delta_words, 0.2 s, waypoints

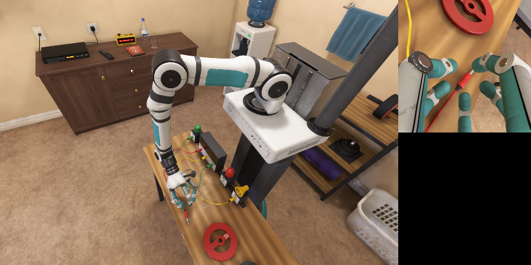R 0 858 354, 45 63 -63, -89 24 -39, 42, tips 0 -28 146, 28 -9 147, 17 24 146, -17 24 147, -27 -9 146. Base. Camera 931, 5 73 68, 100 -6 0

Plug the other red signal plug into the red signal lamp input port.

R left 1 down 9 near 24 cw 9 open 1t500500500i499500500m500500500r500500499l500500500 B500500500
